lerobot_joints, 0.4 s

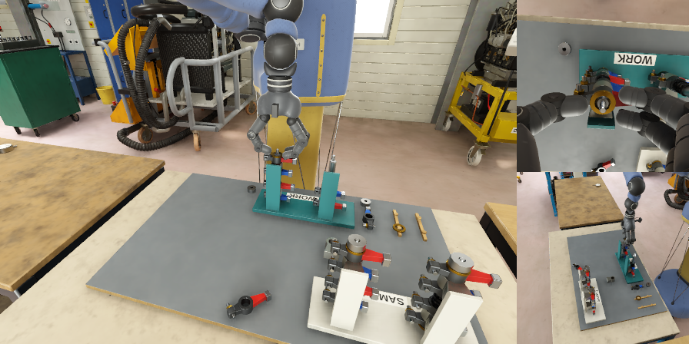R joints 115 35 -117 117 -70 12 96, 676 -159 187, 0 0 -100, 29 96 0, 33, tips 0 -28 158, 15 27 160, -15 27 160. Torso joints 690. Base. Camera 1342 -215 525, -86 0 -51, 1 100 -1
{"j1.pos": 114.8, "j2.pos": 35.2, "j3.pos": -117.2, "j4.pos": 117.5, "j5.pos": -70.2, "j6.pos": 11.7, "j7.pos": 96.3, "grip.pos": 22, "thumb_x.pos": 0.0, "thumb_y.pos": -28.5, "thumb_z.pos": 158.4, "index_x.pos": 15.2, "index_y.pos": 27.0, "index_z.pos": 160.1, "middle_x.pos": -15.2, "middle_y.pos": 27.1, "middle_z.pos": 159.8, "t1.pos": 690.3, "forward.pos": 0.0, "left.pos": 0.0, "turn_left.pos": 0.0}

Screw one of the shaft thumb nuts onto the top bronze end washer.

{"j1.pos": 118.0, "j2.pos": 34.9, "j3.pos": -115.9, "j4.pos": 117.5, "j5.pos": -71.7, "j6.pos": 15.5, "j7.pos": 93.6, "grip.pos": 24, "thumb_x.pos": 0.0, "thumb_y.pos": -30.5, "thumb_z.pos": 158.4, "index_x.pos": 15.2, "index_y.pos": 29.0, "index_z.pos": 160.2, "middle_x.pos": -15.2, "middle_y.pos": 29.1, "middle_z.pos": 159.8, "t1.pos": 688.8, "forward.pos": 0.0, "left.pos": 0.0, "turn_left.pos": 0.0}
